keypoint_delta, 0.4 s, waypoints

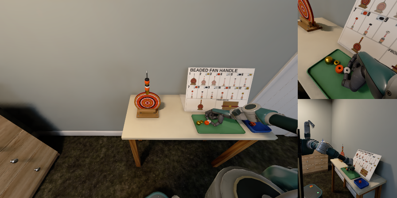R 385 552 388, -40 91 -14, -32 1 95, 10, tips 17 28 107, 18 63 108, 6 43 72, -10 40 64, -21 39 58. Base. Head -25 42. Camera 556, 0 67 74, 100 0 0

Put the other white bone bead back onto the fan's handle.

R492446503496501509503501490t500503498i500496498m500500495r500500496l500500497 B500500500 E501500
